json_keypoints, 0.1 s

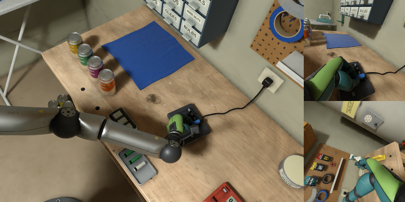R 505 -322 363, 85 51 14, 53 -81 -27, 96, tips 15 -12 123, 21 106 124, 4 106 125, -13 107 122, -28 104 102. L 788 40 55, 75 -3 -66, -5 -100 -1, 1, tips 15 -36 125, 16 -58 126, 7 -45 63, -10 -42 56, -22 -42 51. Camera 417 -272 941, 27 45 -85, 90 -44 5
{"right": {"points": [402.9, -382.5, 345.8, 474.3, -274.7, 378.1, 535.4, -368.4, 347.3], "thumb": [14.9, -12.0, 123.1], "index": [21.1, 105.6, 124.2], "middle": [3.9, 106.3, 125.3], "ring": [-12.6, 106.7, 121.6], "little": [-28.2, 104.3, 102.2]}, "left": {"points": [698.2, 43.5, 134.5, 787.8, 29.3, 55.3, 788.9, 50.1, 55.4], "thumb": [15.1, -35.7, 124.5], "index": [15.8, -57.8, 125.7], "middle": [6.8, -45.2, 62.6], "ring": [-10.0, -42.1, 56.1], "little": [-21.9, -41.7, 51.1]}}

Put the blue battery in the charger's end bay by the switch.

{"right": {"points": [402.9, -382.5, 345.8, 474.3, -274.7, 378.1, 535.4, -368.3, 347.3]}, "left": {"points": [697.9, 43.3, 132.7, 788.0, 29.6, 54.1, 788.7, 49.6, 53.9], "thumb": [17.6, -50.8, 119.5], "index": [18.3, -42.0, 119.9], "ring": [-10.3, -42.0, 56.4], "little": [-21.3, -41.2, 51.4]}}
